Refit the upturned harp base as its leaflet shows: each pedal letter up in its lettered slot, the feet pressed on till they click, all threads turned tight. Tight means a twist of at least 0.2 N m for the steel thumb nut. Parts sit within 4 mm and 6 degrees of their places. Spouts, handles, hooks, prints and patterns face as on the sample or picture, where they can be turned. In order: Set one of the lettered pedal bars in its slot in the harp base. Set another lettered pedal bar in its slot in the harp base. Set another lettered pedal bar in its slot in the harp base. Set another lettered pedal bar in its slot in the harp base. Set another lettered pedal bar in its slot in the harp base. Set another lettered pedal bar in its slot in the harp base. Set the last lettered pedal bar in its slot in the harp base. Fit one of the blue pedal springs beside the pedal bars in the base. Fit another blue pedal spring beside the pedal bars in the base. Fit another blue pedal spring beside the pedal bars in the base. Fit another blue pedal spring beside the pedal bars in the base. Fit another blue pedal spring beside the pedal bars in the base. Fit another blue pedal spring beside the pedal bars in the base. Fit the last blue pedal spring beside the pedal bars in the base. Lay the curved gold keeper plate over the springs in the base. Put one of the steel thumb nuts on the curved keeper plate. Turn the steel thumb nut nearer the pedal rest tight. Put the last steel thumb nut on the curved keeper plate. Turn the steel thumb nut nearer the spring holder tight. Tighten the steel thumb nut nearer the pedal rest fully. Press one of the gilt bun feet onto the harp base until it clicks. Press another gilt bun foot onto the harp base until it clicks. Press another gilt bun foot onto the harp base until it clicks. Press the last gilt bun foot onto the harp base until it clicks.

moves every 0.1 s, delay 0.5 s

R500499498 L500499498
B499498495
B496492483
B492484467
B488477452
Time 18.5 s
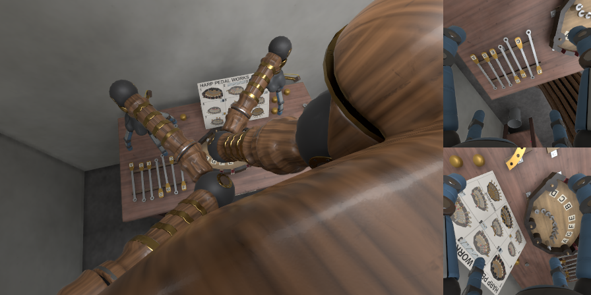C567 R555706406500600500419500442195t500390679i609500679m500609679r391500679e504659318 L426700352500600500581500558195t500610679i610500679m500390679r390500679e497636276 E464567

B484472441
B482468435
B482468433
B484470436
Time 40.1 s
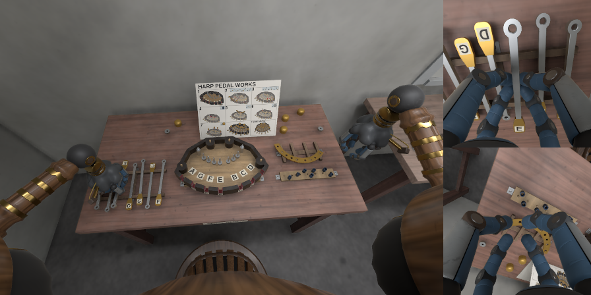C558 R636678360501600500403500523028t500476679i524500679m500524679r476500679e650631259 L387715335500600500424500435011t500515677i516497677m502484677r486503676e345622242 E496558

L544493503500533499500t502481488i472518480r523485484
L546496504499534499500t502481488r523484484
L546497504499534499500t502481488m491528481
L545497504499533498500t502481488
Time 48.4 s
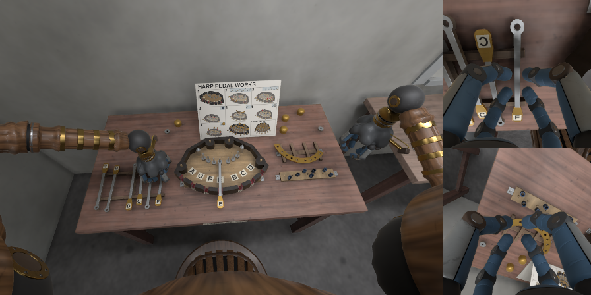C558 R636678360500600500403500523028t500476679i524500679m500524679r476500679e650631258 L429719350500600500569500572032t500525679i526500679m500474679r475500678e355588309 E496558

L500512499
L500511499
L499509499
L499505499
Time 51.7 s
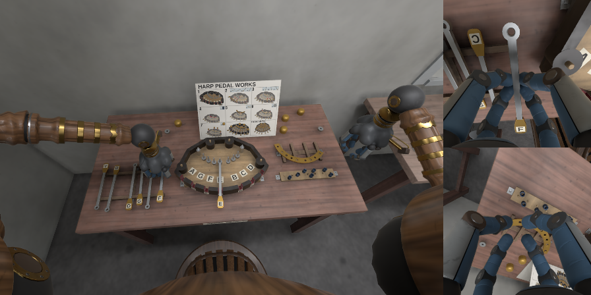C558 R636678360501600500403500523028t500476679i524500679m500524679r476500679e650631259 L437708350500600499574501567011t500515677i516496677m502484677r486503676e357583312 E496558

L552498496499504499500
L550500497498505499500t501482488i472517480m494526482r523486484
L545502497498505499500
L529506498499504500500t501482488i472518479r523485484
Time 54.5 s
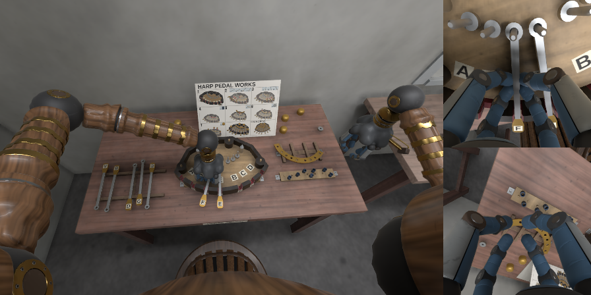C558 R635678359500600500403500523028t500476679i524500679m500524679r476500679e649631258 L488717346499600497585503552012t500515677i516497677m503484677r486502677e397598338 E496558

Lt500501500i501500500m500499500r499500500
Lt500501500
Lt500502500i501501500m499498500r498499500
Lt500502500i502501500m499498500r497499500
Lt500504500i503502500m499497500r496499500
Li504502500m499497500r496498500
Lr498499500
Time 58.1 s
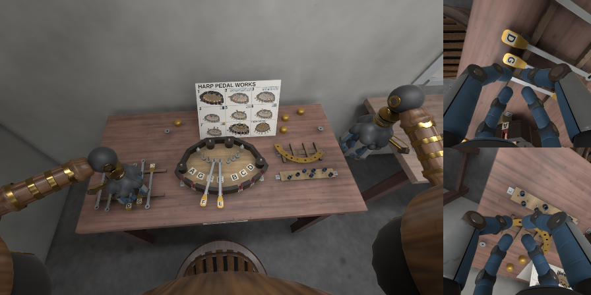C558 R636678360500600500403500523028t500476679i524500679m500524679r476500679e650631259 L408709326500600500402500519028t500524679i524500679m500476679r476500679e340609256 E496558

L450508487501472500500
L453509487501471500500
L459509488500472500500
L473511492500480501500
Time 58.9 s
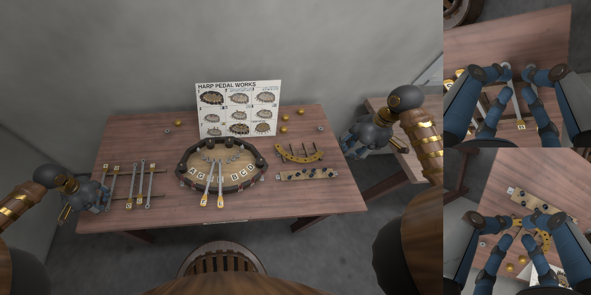C558 R636678360500600500403500523028t500476679i524500679m500524679r476500679e650631260 L368716316501600500426501433028t500524679i524500679m500476679r476500679e344615220 E496558

hold
L500499499
L500500500
L502503501500501500500
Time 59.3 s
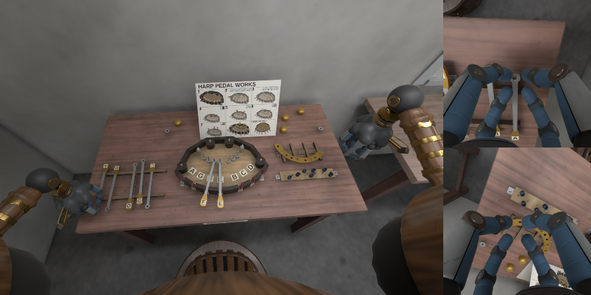C558 R636678360501600500403500523028t500476679i524500679m500524679r476500679e650631260 L362720314501600500438501422029t500524679i524500679m500476679r476500679e347618216 E496558

L503506501
L502509500
L501511499
L500511499
L500509499
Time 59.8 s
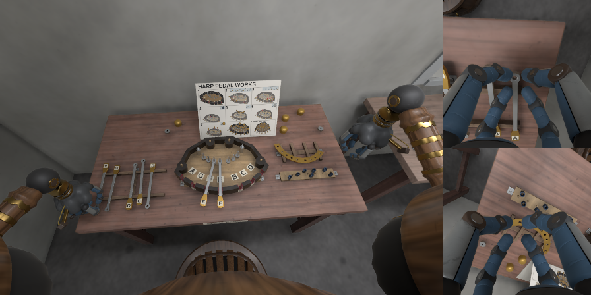C558 R636678360501600500403500523028t500476679i524500679m500524679r476500679e650631260 L362720314500600500437500422029t500524679i524500679m500476679r476500679e347618216 E496558

L500505499
hold
hold
Lt500498500i498500500m500502500r502500500
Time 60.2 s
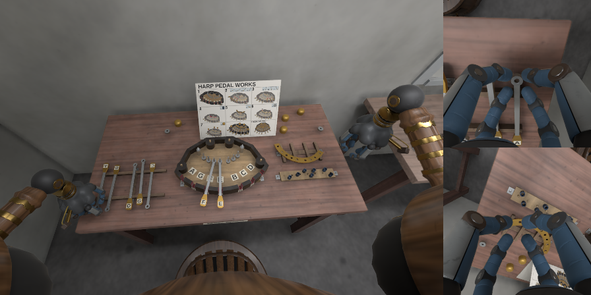C558 R636678360501600500403500523028t500476679i524500679m500524679r476500679e650631260 L363724315500600500437500422029t500524679i524500679m500476679r476500679e348620217 E496558

Lt500495500i495500500m500505500r505500500
hold
Lt500495500i495500500m500505500r505500500
Lt500499500i495500500m500501500r505500500
Li499500499m500502499r502500499
Lt500490494i485500491m500516491r515500491
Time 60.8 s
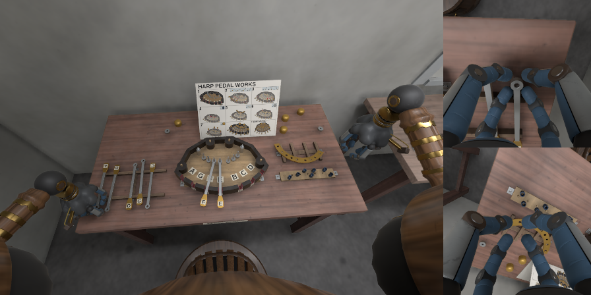C558 R636678360501600500403500523028t500476679i524500679m500524679r476500679e650631260 L363727315500600500437500422028t500523679i524500679m500476679r476500679e348621217 E496558

Lt500479487i472500480m500530480r529499480
Lt500473482i463500472m499537472r537499472
Lt500475483i465501474m499536474r535499474
Lt500478485i468501477m499533477r532499477
Lt500484490i475501484m499525484r525499484
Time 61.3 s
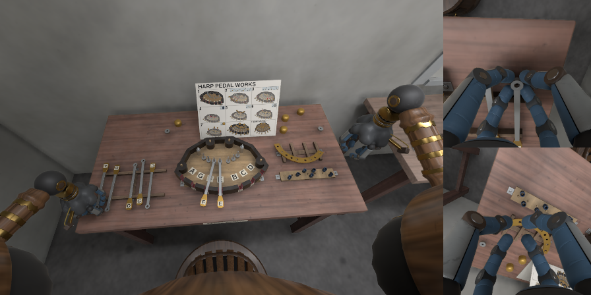C558 R636678360501600500403500523028t500476679i524500679m500524679r476500679e650631260 L363727315500600500437500422021t500519679i519500680m500479679r481500680e348621217 E496558

hold
L500498500
L500492500m498525484
L500485499
L500481499
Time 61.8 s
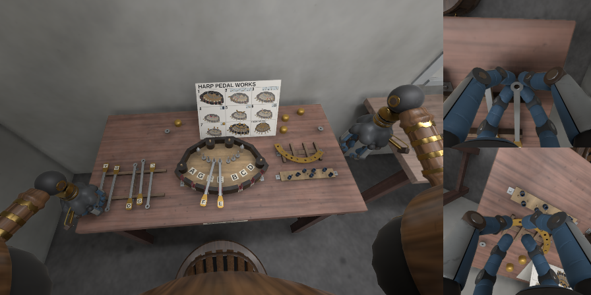C558 R636678360501600500403500523028t500476679i524500679m500524679r476500679e650631260 L363727315500600500437500423015t500516677i517499677m501482677r483500677e348621217 E496558

L500479499500500500500
L500477499t500483489i474502483m499528481r528499481
L501477500t500481488i471503481m499532478r532499478
L500477499t500479486i468504478m500536474r535499474
L500478499t500478486i467504477m501538472r537498472
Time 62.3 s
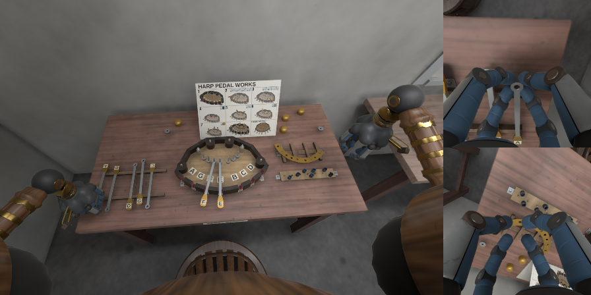C558 R636678360501600500403501523028t500476679i524500679m500524679r476500679e650631260 L363723315500600500437500422015t500516677i517499677m500482678r482500678e347620217 E496558

L500479500m501538471r538498471
L500483499i468505477
L500490499
hold
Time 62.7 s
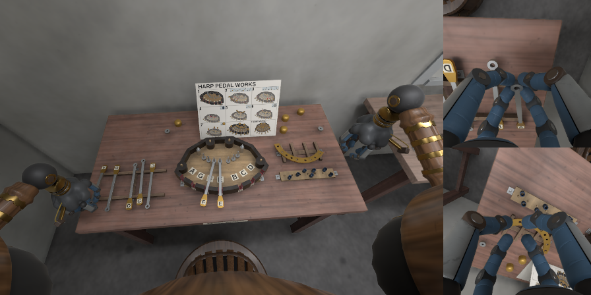C558 R636678360501600500403501523028t500476679i524500679m500524679r476500679e650631260 L363713315500600499437500423014t500515676i516498676m499481679r482500678e345616216 E496558

hold
hold
L500498499
L500497499
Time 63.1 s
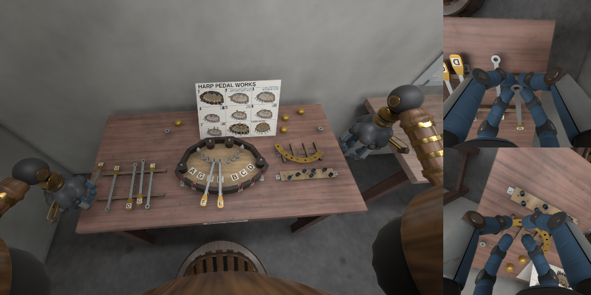C558 R636678360501600500403501523028t500476679i524500679m500524679r476500679e650631260 L363706315500600499437499422014t500515676i516498676m499481678r482500678e343612216 E496558

L501490499501501501500t500479486i468505478m501539470r538498470
L502482500501504501500
L507475503501512501500
L513471505500522500500e488479513
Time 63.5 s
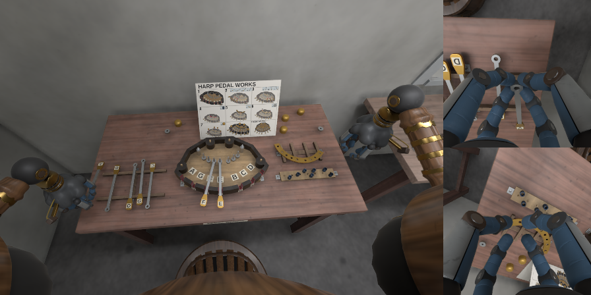C558 R636678360501600500403501523028t500476679i524500679m500524679r476500679e650631260 L363705315500600499437500422014t500515676i516498676m499481679r482500678e343612216 E496558

L517474508500529500500e488479520
L520480509500531501500t500480487i469506478r538497470
L524486510499532501500
L527490512498532500500
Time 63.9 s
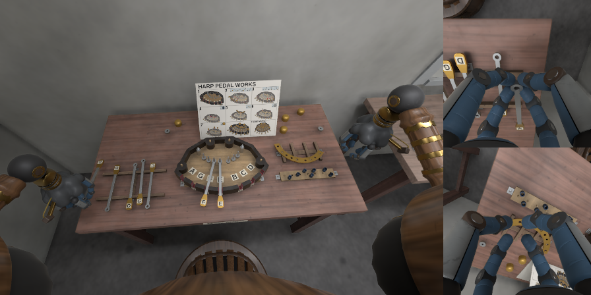C558 R636678360501600500403501523028t500476679i524500679m500524679r476500679e650631260 L364700315499600499433499426014t500515676i516498676m499481678r482500678e342610216 E496558

L531493515499532499500
L534495517499532499500
L537498518498532499500m499540469
L539500518498532499500
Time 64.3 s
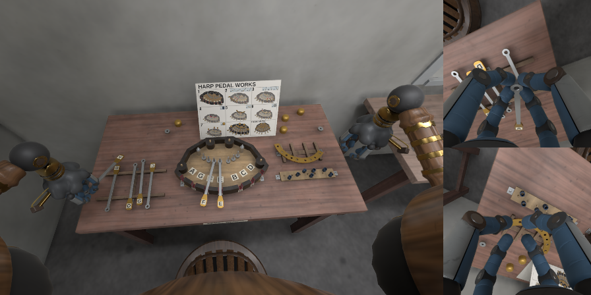C558 R636678360501600500403501523028t500476679i524500679m500524679r476500679e650631260 L371691319497600498408497461014t500515676i516499676m500481678r482500678e337600224 E496558

L538502517498532498500
L537502517498532498500
L536501517498532498500
L536501517498532498500
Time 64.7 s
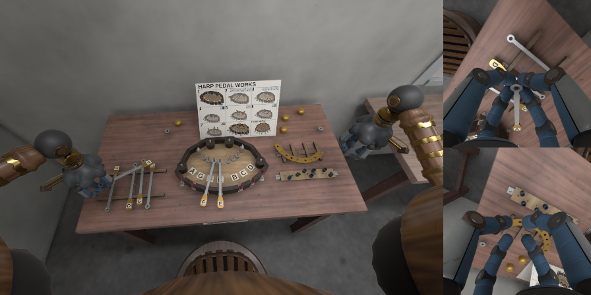C558 R636678360501600500403501523028t500476679i524500679m500524679r476500679e650631259 L385688326496600496401496510014t500515676i516499676m500481678r482499678e333594241 E496558

L536502517498532498500t499480488i469505479e516499547
L535502517497532497500e519500546
L535502517497531497500
L535501517497531497500
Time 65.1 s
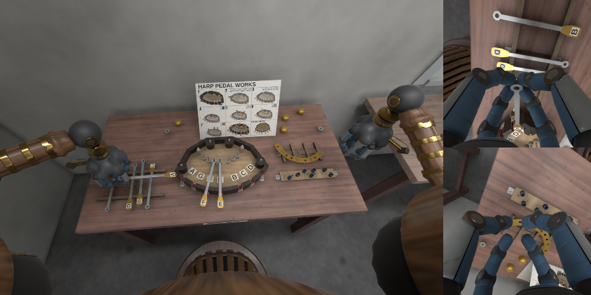C558 R636678360501600500403501523028t500476679i524500679m500524679r476500679e650631259 L402690334494600493417498556014t500515676i516499676m500481678r482499678e335592264 E496558

L535501516496532497500
L535502517496532497500
L535502517496532497500t499480487m499540468r539497469
L535501517496532496500
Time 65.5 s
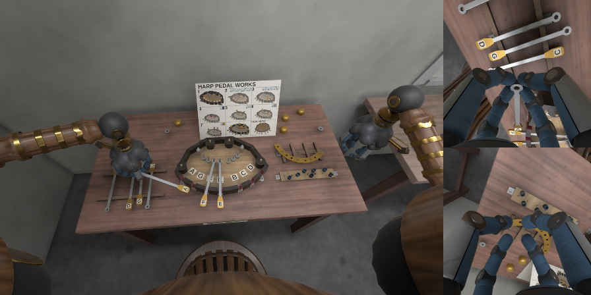C558 R636678360501600500403501523028t500476679i524500679m500524679r476500679e650631259 L417691342492599492454503589014t500515677i516499676m500481678r482499678e342590286 E496558

L536501516495532496500e532502534
L535502517495532497500
L535502517495531497500
L537502518495530496500t499480488i470505480r539496469
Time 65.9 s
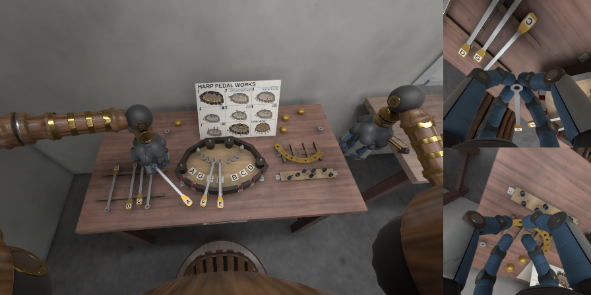C558 R636678360501600500403501523028t500476679i524500679m500524679r476500679e650631259 L433693350490599490501510600014t500515677i516499676m500481678r482500678e352588306 E496558

L540503519495530496500
L542504520495530496500
L541506520495530496500
L537507518495531496500
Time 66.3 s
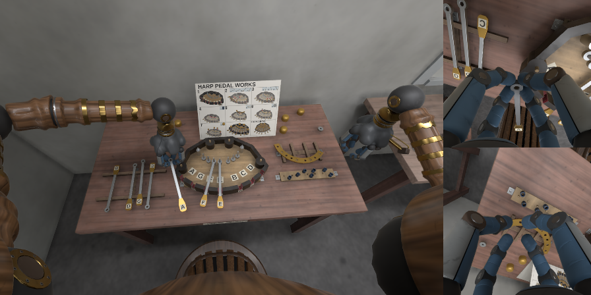C558 R636678360501600500403501523028t500476679i524500679m500524679r476500679e649631258 L448694358488599488548516586014t500515677i516499676m500481678r482500678e367587321 E496558

L531510515495530496500
L525512512495527497500t499481488m498541467
L515514507497518498500
L506514503499508499500
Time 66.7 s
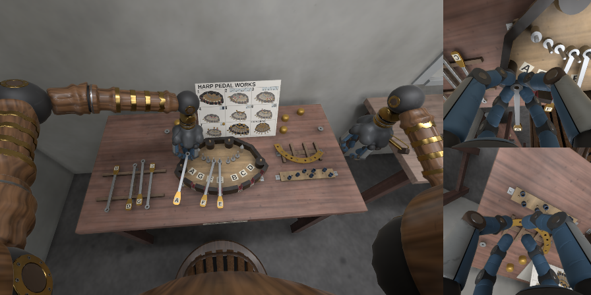C558 R636678359501600500403501523028t500476679i524500679m500524679r476500679e649631258 L466696366488598486582518555014t500515677i516499677m500481678r482499678e384587335 E496558

L500509500
hold
hold
L499498499499500500500
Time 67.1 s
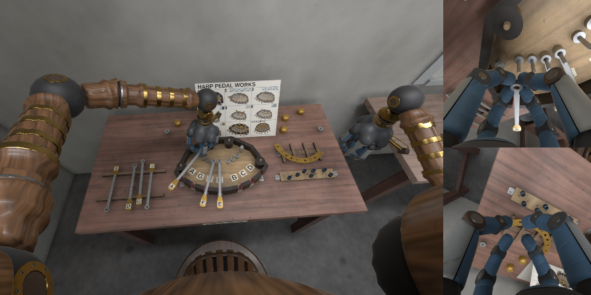C558 R635678359500600500403500523028t500476679i524500679m500524679r476500679e649631258 L479702373486598485598516515014t500515677i516499677m500481678r482499678e401590342 E496558

hold
L499498499499500501500
hold
L499498498498500501500
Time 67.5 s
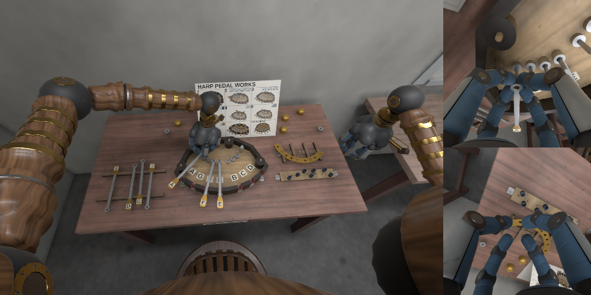C558 R635678359500600500403500523028t500476679i524500679m500524679r476500679e649631258 L480705374486598485598515511014t500515677i516499677m500482678r483499678e404592343 E496558

L499499498497500502500t499481488i471504481m497541466r539497468
L499500499496499503500
L499501499e509507501
L499503499
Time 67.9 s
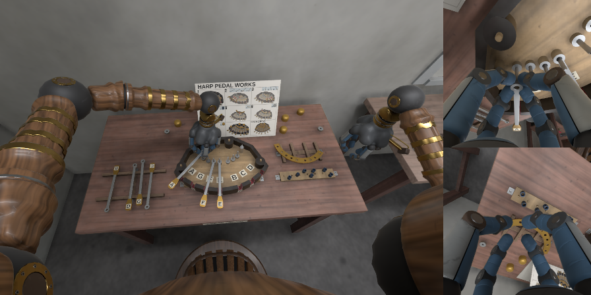C558 R635678359500600500403500523028t500476679i524500679m500524679r476500679e649631258 L480705374486598485598515511014t500515677i516499677m500482678r483499678e404592343 E496558

L498504498499500501500
L498505498
L499508498
L499511499
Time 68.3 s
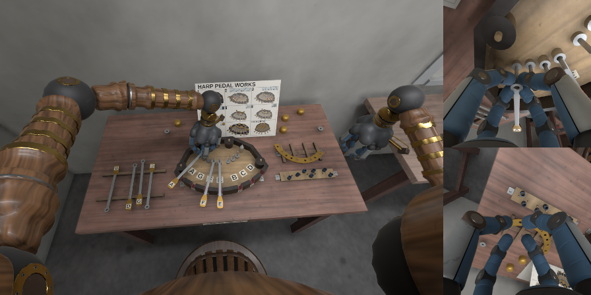C558 R635678359500600500403500523028t500476679i524500679m500524679r476500679e649631258 L480706373484597481598518511014t500515677i516499677m500482678r483499678e406593343 E496558

L499513499502500499500
L499513498504500497500
L499511498505500496500
L498509499505500497500
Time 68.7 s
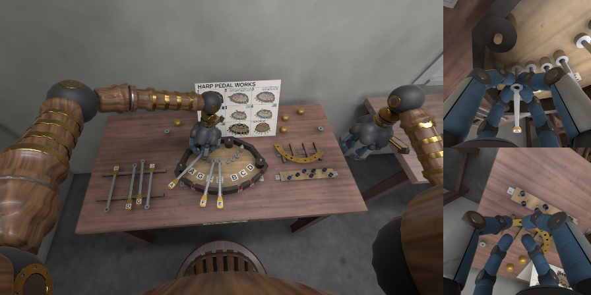C558 R635678359500600500403500523028t500476679i524500679m500524679r476500679e649631258 L480708373484597480598518511014t500515677i516499677m500482678r483499678e407595343 E496558

L499505499t499481488i471504482r540497467
L500501499500500499500
hold
hold
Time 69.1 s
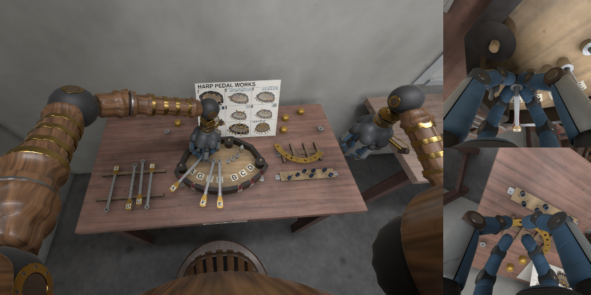C558 R635678359500600500403500523028t500476679i524500679m500524679r476500679e649631258 L480714373487598485598515512014t500515677i516499677m500482678r483499678e406598342 E496558

L499499499
hold
hold
hold
